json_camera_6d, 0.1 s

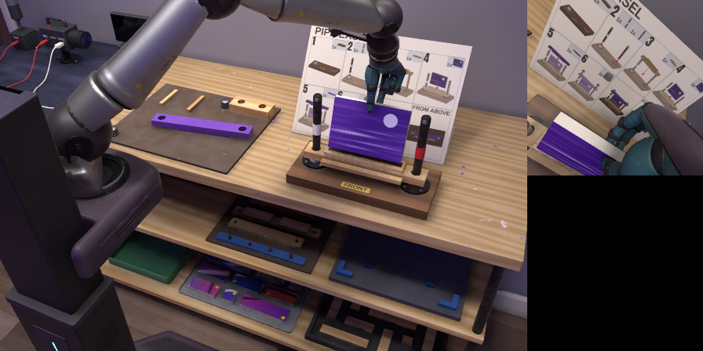R 251 -162 1197, -8 90 42, 44 -35 83, 11, tips 16 32 124, 24 58 126, 6 59 125, -10 43 56, -22 41 51. Base. Camera 847, -4 -78 -63
{"arm": {"position": [0.251, -0.162, 1.197], "rotation": [-0.893, -0.252, 0.372, 0.442, -0.349, 0.826], "gripper": 0.011, "thumb": [0.016, 0.032, 0.124], "index": [0.024, 0.058, 0.126], "middle": [0.006, 0.059, 0.125], "ring": [-0.010, 0.043, 0.056], "little": [-0.022, 0.041, 0.051]}, "base": [0.000, 0.000, 0.000]}

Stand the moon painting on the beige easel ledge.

{"arm": {"position": [0.251, -0.160, 1.197], "rotation": [-0.888, -0.261, 0.379, 0.455, -0.371, 0.809], "gripper": 0.000, "thumb": [0.017, 0.045, 0.120], "index": [0.022, 0.050, 0.123], "middle": [0.006, 0.053, 0.122], "ring": [-0.010, 0.043, 0.056], "little": [-0.021, 0.041, 0.051]}, "base": [0.000, 0.000, 0.000]}
